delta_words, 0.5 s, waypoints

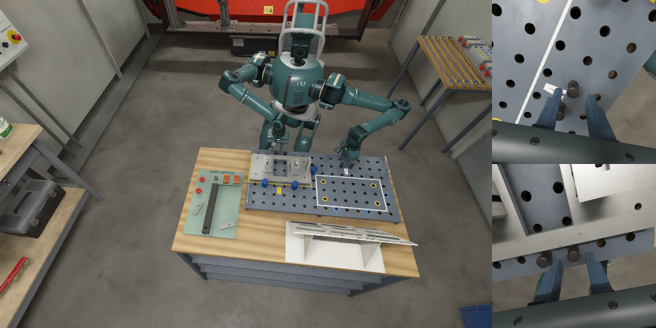R 139 1004 801, 0 100 0, -99 0 11, 33. L 481 1004 714, 0 100 0, -16 0 99, 34. Base. Camera 1915, -2 82 57, 100 3 0

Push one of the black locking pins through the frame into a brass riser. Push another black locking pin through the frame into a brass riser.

R down 24 L right 1 down 24 near 2 B500500500
